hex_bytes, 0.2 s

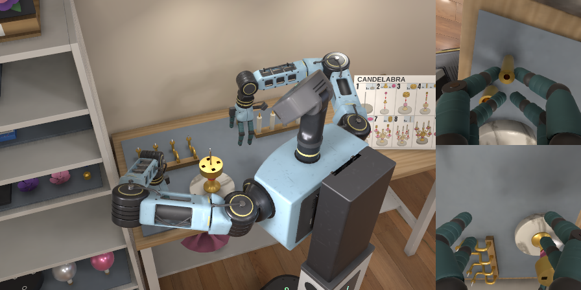R 57 1107 1262, -9 100 -3, 28 0 -96, 88, tips 19 -52 131, 19 52 132, -19 51 131, -19 -52 132. L -236 1216 1008, 0 100 0, -55 0 84, 13, tips 18 13 131, 19 -16 131, -19 -10 130, -19 10 130. Base. Camera 1285, -2 68 73, 100 3 0

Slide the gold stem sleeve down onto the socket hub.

80080080080080080034B800800800800800800800800800800800800800800800800800800FFF8007A97E280088C7C18008867C18007747C1800800800
